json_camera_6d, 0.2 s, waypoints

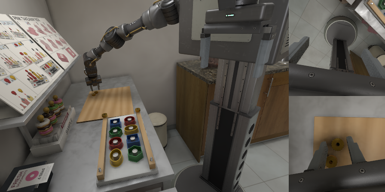R -392 -58 1234, -10 63 77, 92 -24 32, 41. L 193 -68 356, 8 90 44, -61 -30 73, 110. Base. Camera 506, -8 -90 -44
{"right": {"position": [-0.392, -0.058, 1.234], "rotation": [-0.385, -0.740, 0.551, 0.917, -0.239, 0.319], "gripper": 0.041}, "left": {"position": [0.193, -0.068, 0.356], "rotation": [-0.788, 0.327, -0.521, -0.610, -0.300, 0.733], "gripper": 0.110}, "base": [0.000, 0.000, 0.000]}

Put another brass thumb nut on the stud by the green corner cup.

{"right": {"position": [-0.389, -0.035, 1.244], "rotation": [-0.384, -0.739, 0.554, 0.918, -0.238, 0.318], "gripper": 0.041}, "left": {"position": [0.193, -0.068, 0.356], "rotation": [-0.788, 0.327, -0.521, -0.610, -0.301, 0.733], "gripper": 0.110}, "base": [0.000, 0.000, -0.001]}
